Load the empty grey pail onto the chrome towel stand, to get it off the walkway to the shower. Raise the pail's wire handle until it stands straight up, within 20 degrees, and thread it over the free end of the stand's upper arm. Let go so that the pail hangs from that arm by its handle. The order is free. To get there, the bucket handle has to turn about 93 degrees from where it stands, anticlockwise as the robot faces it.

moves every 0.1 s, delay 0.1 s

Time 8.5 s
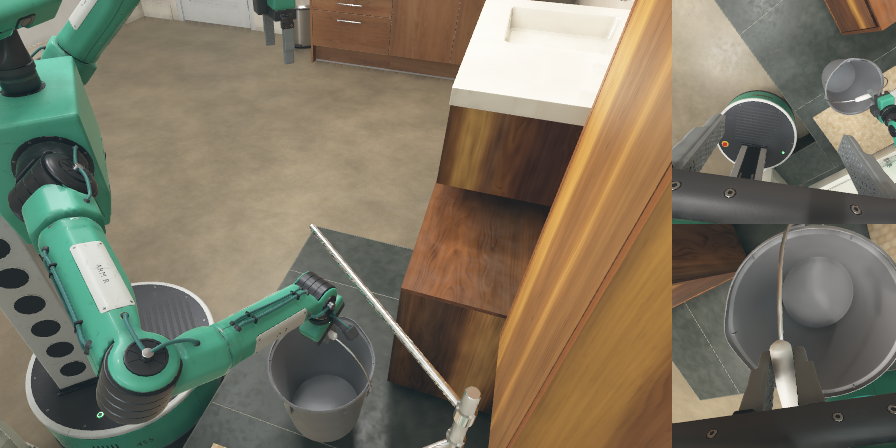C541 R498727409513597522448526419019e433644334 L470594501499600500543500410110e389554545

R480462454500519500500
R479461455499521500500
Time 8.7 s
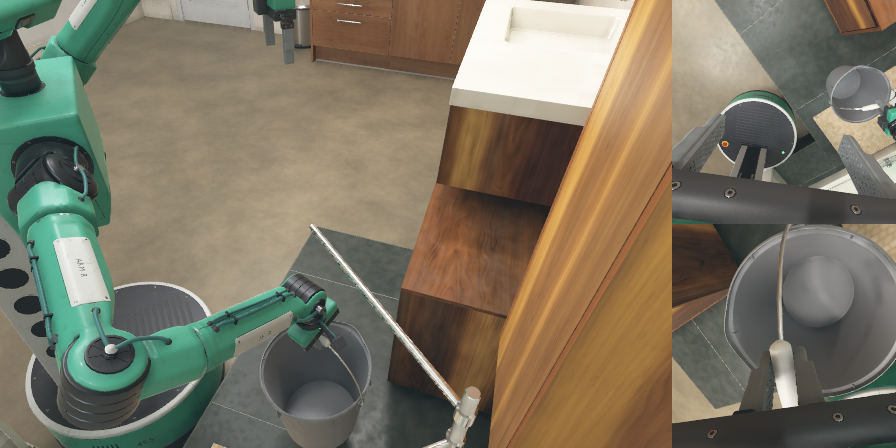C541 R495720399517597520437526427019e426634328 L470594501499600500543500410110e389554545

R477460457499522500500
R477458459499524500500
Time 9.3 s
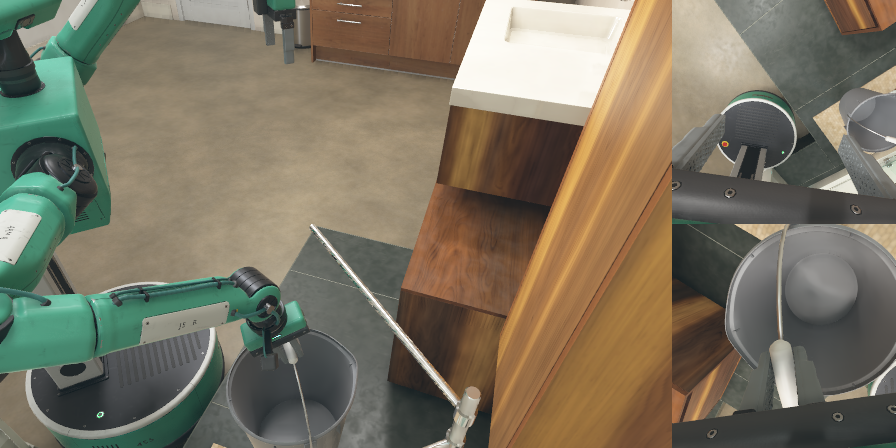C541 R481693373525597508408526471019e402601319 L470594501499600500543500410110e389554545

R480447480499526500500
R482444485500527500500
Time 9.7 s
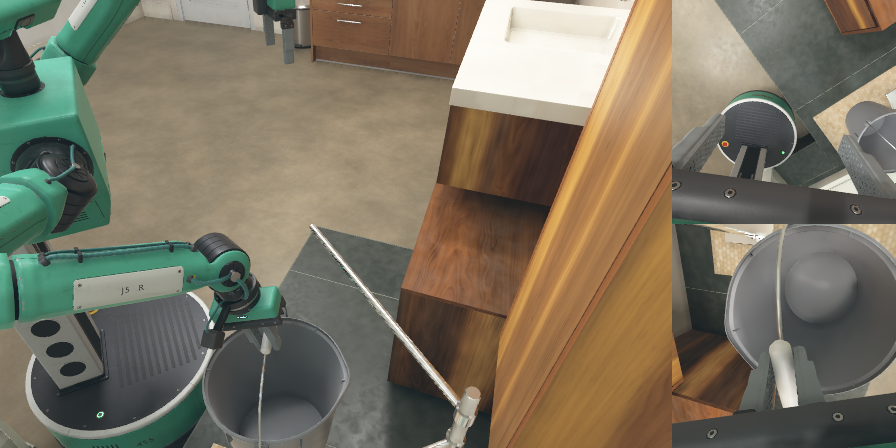C541 R473670365526597498404526510019e385586320 L470594501499600500543500410110e389554545

R490440506500527500500
R493440512500526500500
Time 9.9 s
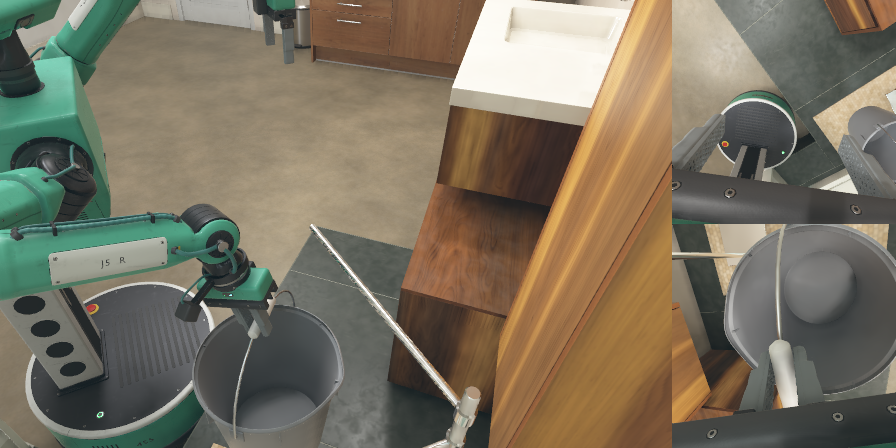C541 R470658365525597492408526530019e381582322 L470594501499600500543500410110e389554545

R496442520500525500500
R499443527500524500500
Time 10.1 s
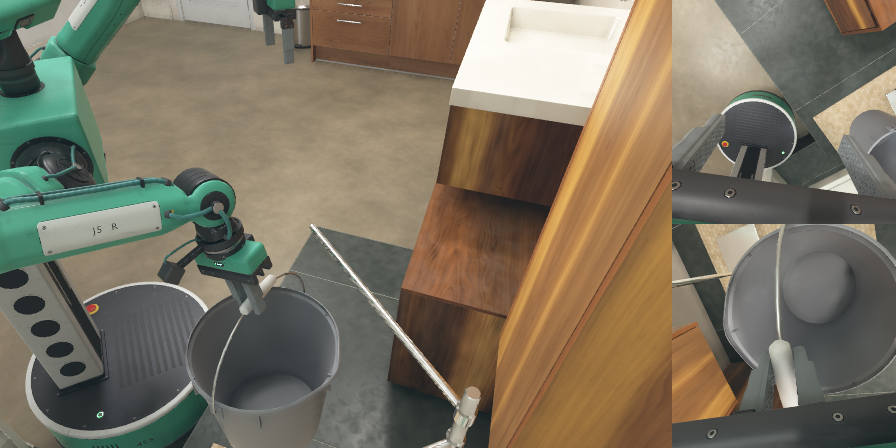C541 R469646368522597488416526547019e380578324 L470594501499600500543500410110e389554545

R503446533500522500500
R506450537500520500500
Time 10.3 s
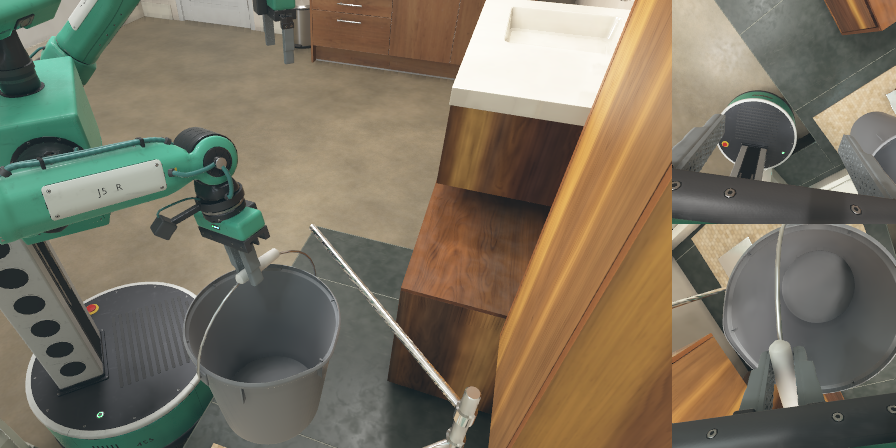C541 R469634374520597484425526561019e383574326 L470594501499600500543500410110e389554545

R509456539500518500500
R510462539500515500500
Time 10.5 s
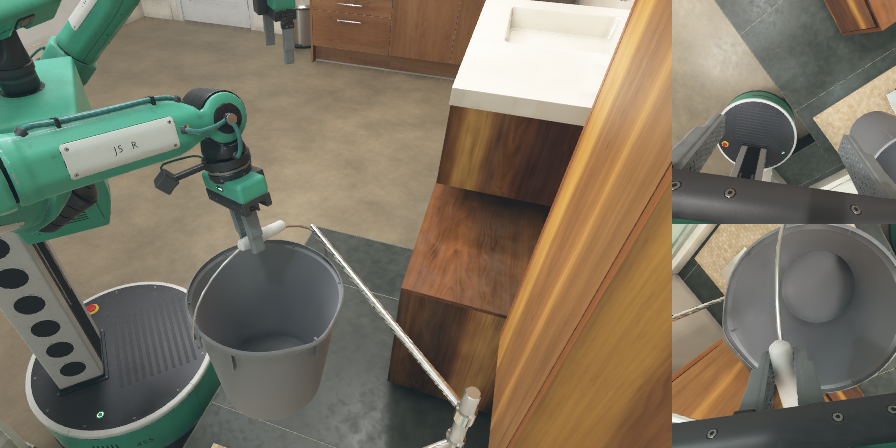C541 R470624382517597481435526572019e389568331 L470594501499600500543500410110e389554545

R510470535500511499500
R508477529500507499500e520482522
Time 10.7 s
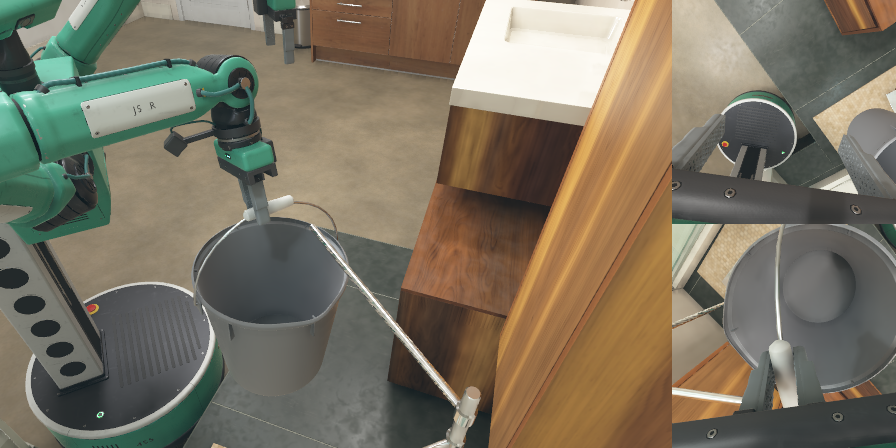C541 R472617390514597478444526578019e394560338 L470594501499600500543500410110e389554544

R506482523501505500500e521493513
R506485518501504500500e518495512
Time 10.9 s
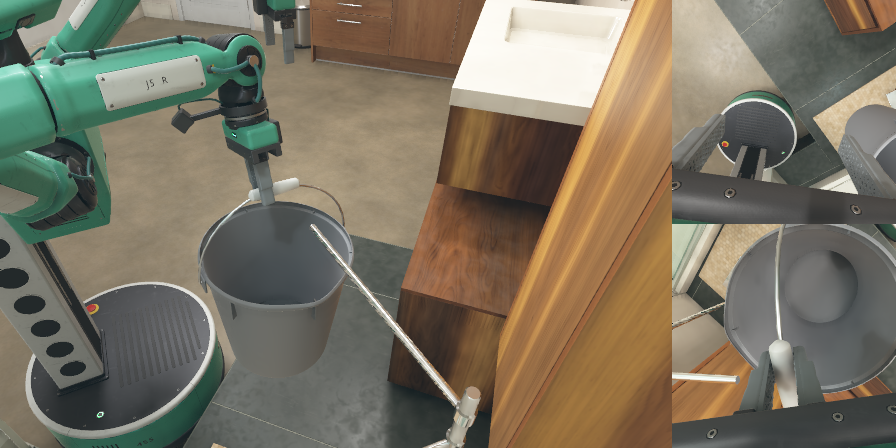C541 R474613396514596478447526581019e398556343 L470594501499600500543500410110e389554544

R504490511
hold
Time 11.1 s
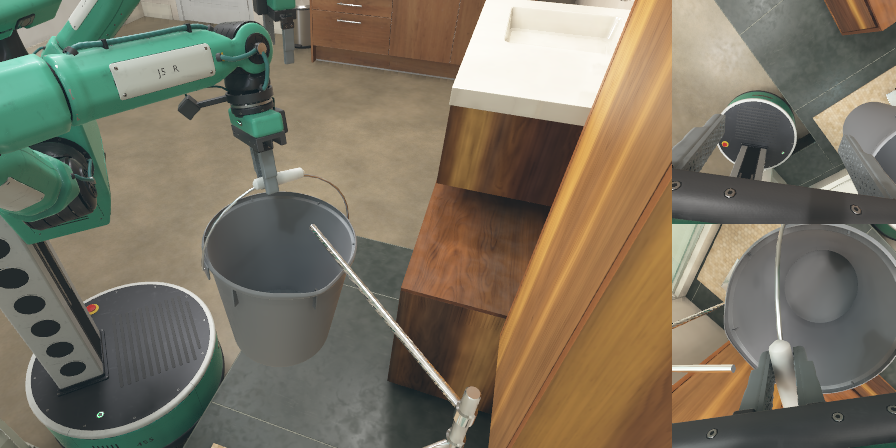C541 R476610399513597478450526583019e402555346 L470594501499600500543500410110e389554544

hold
hold
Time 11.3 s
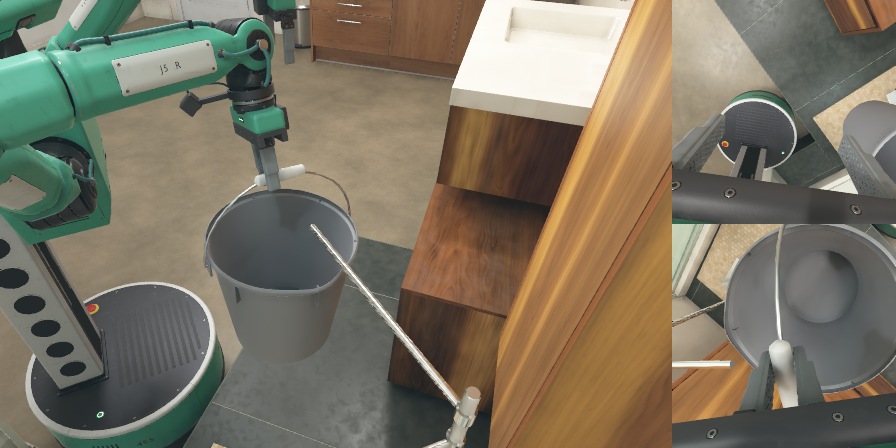C541 R476610400513597478450526582019e402554346 L470594501499600500543500410110e389554544

R498498501
hold
R501497498
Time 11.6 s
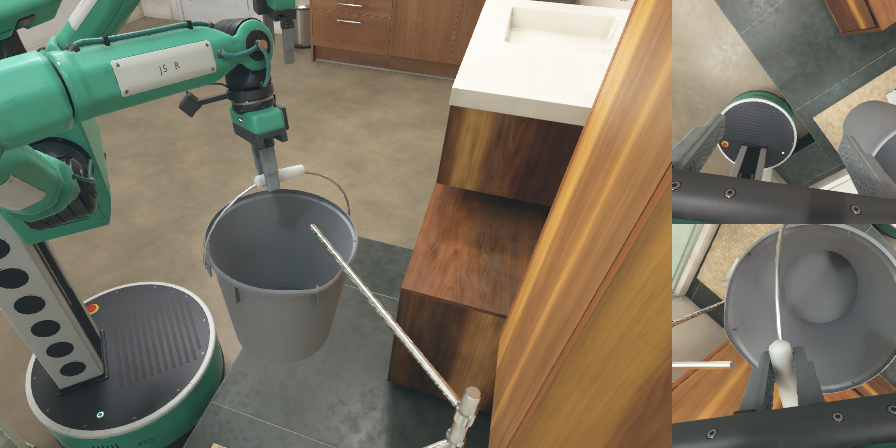C541 R476610399513597478450526582019e402554346 L470594501499600500543500410110e389554544

R504497491
R509497484
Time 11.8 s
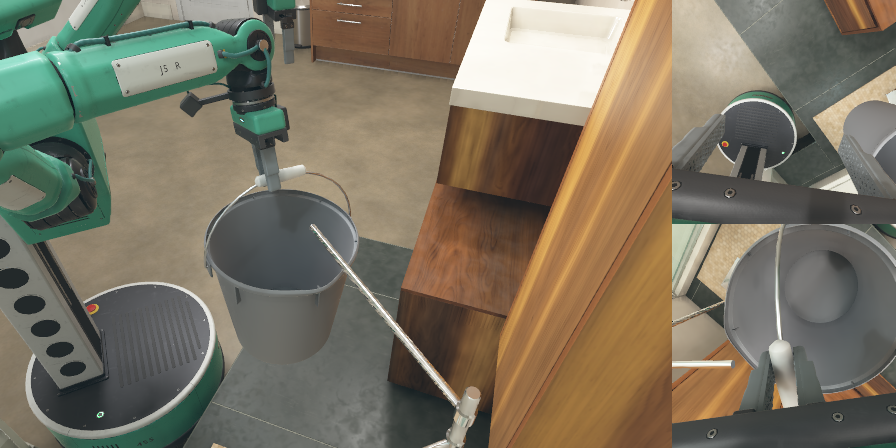C541 R476610399513597478450526582019e402554346 L470594501499600500543500410110e389554544

R513497478
R516497474
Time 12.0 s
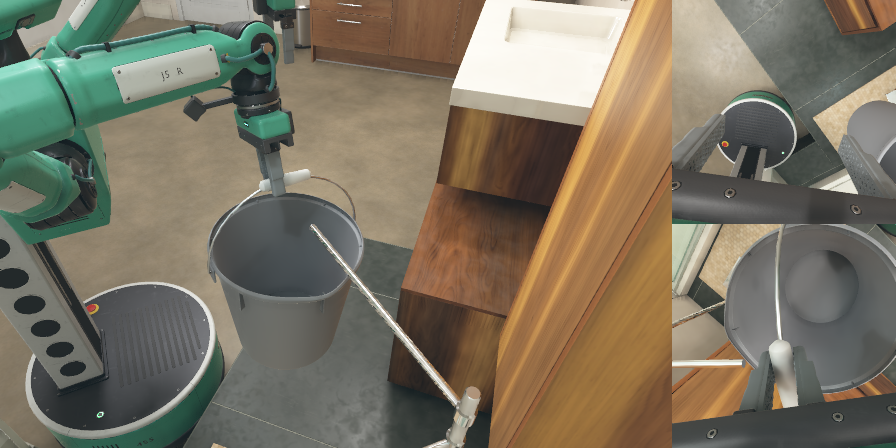C541 R479610395513597478449526582019e402556345 L470594501499600500543500410110e389554544

R518497471
R520497469500501499500
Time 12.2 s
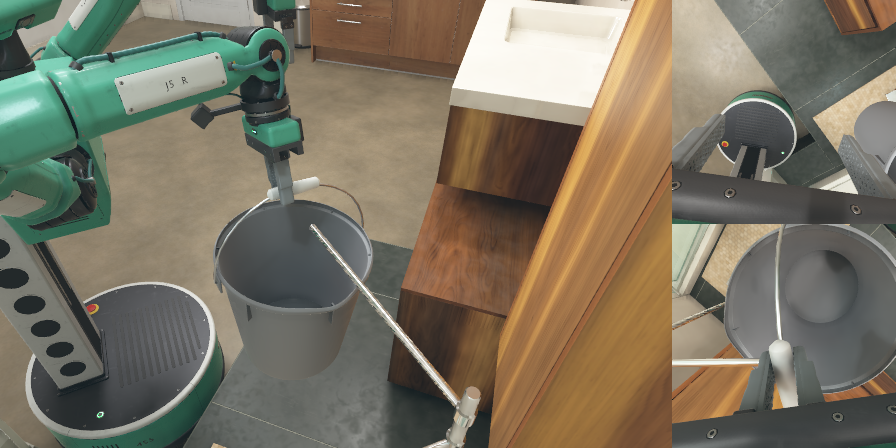C541 R483610389513597478449525582019e403558343 L470594501499600500543500410110e389554544

R520497468
R518498468e505508495
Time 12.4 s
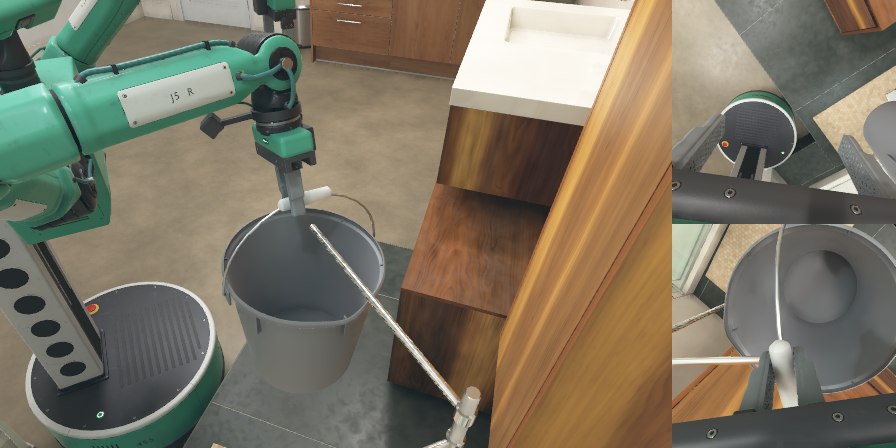C541 R488610382513597478450525583019e404561341 L470594501499600500543500410110e389554544

R517499470e505507496
R515499473e506507496
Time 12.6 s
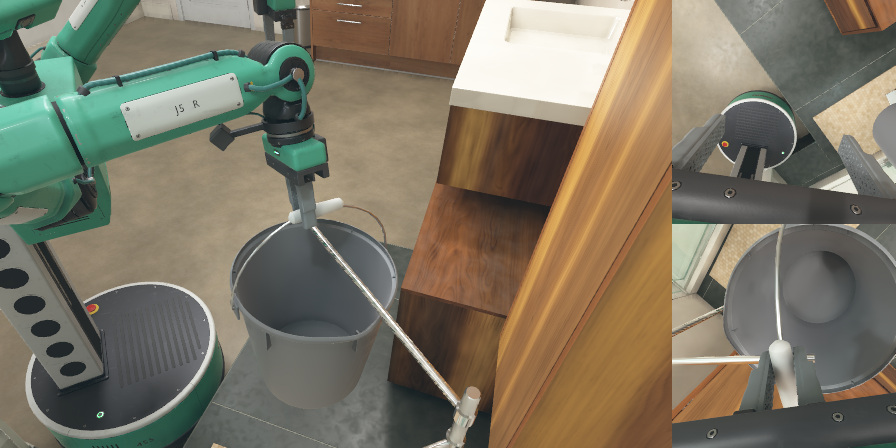C541 R492610375513597478450525583019e405563340 L470594501499600500543500410110e389554545

R514500476e507507497
R511502479
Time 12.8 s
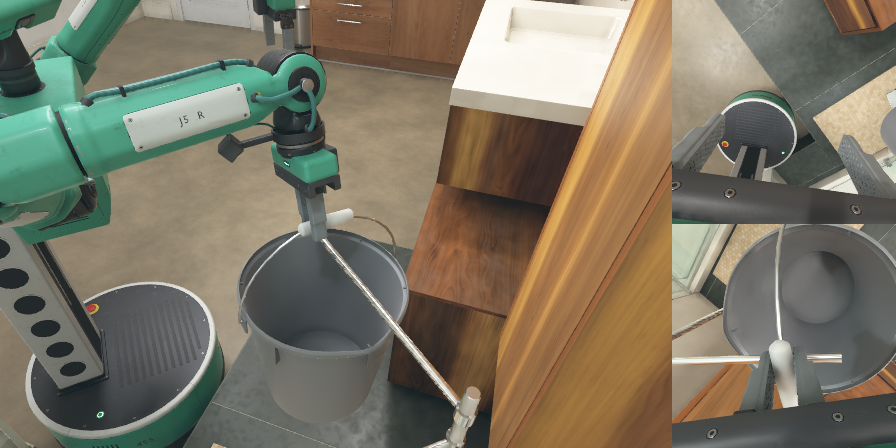C541 R496610369513597478450526583019e406564339 L470594501499600500543500410110e389554545

R509503483
R507504487
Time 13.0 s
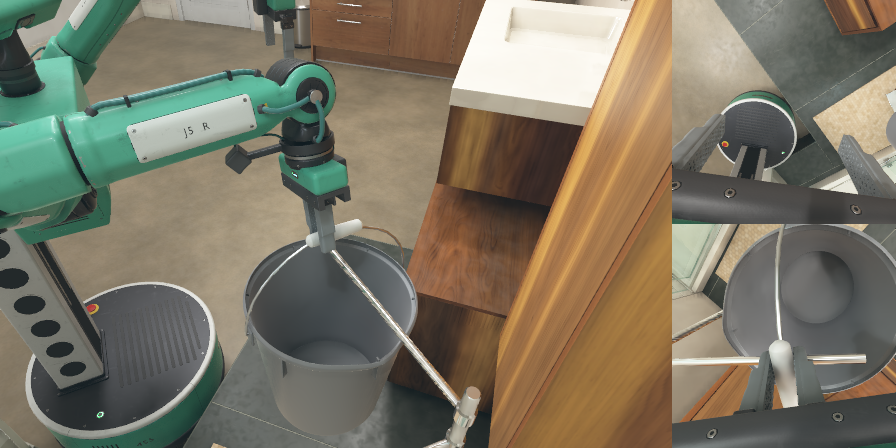C541 R499612365513597478450525583019e407566338 L470594501499600500543500410110e389554545

R504506491
R502507494
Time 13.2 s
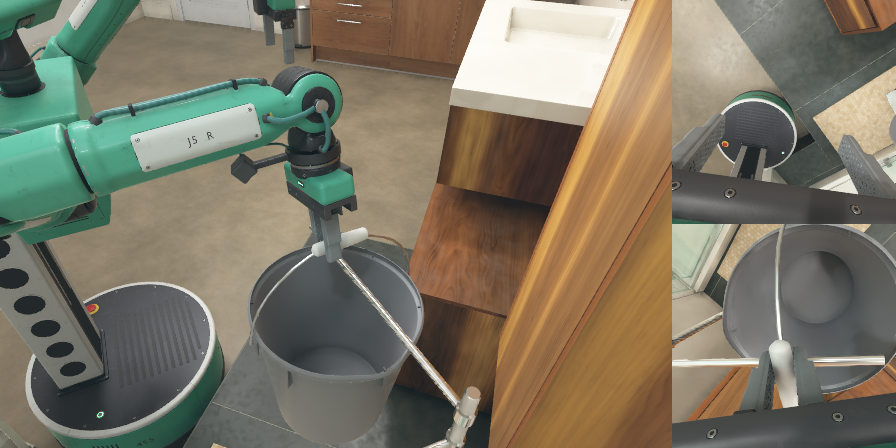C541 R501613362513597478450526583019e408567337 L470594501499600500543500410110e389554545

R500507497
R499506499
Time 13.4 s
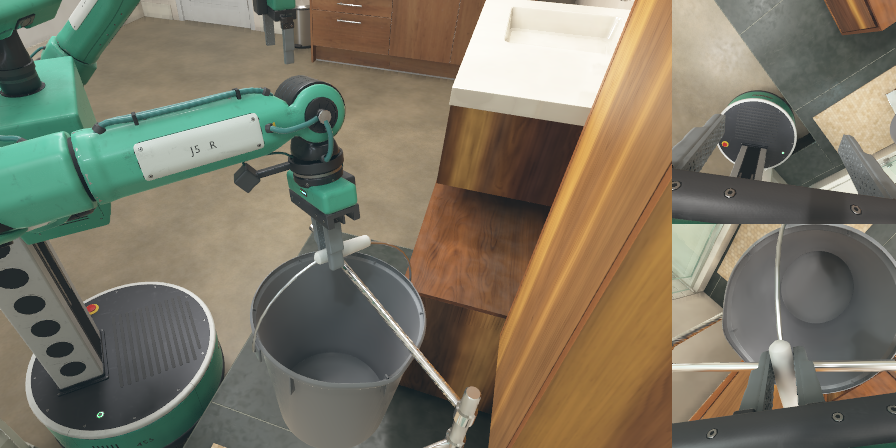C541 R501616361513597478450526583019e408569336 L470594501499600500543500410110e389554545

R499506500
R498504501
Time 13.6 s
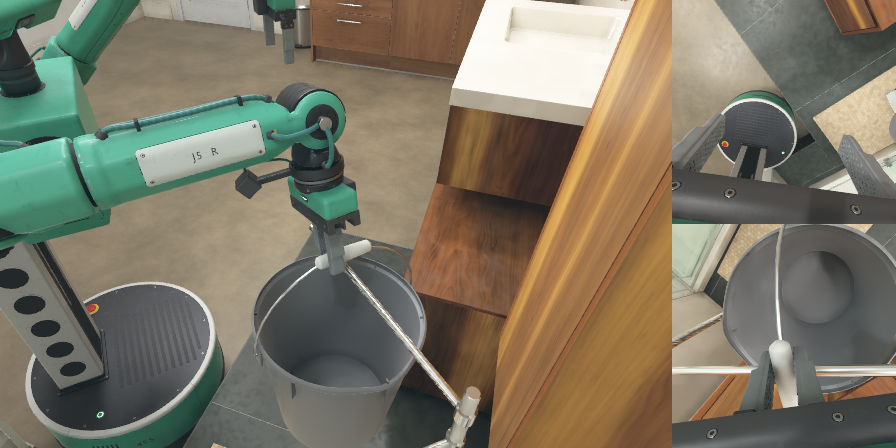C541 R501617360513597478450526583019e409570336 L470594501499600500543500410110e389554545

hold
hold
